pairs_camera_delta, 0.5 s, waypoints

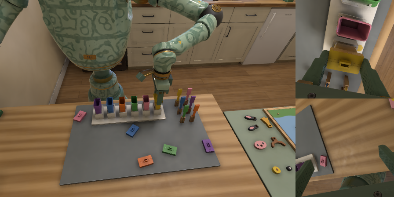R -549 -48 548, 34 83 44, -93 26 25, 110. L 44 -6 724, -5 69 72, -13 -72 68, 52. Base. Camera 626, 4 -69 -72

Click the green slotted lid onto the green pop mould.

R: position x=+0 y=+0 z=+0 rotation rx=+0.3 ry=-0.3 rz=+0.1 | L: position x=+1 y=-5 z=-4 rotation rx=+0.1 ry=-0.3 rz=+0.2 grip=+13 | base forward=+0 left=+0 turn_left=+0.0
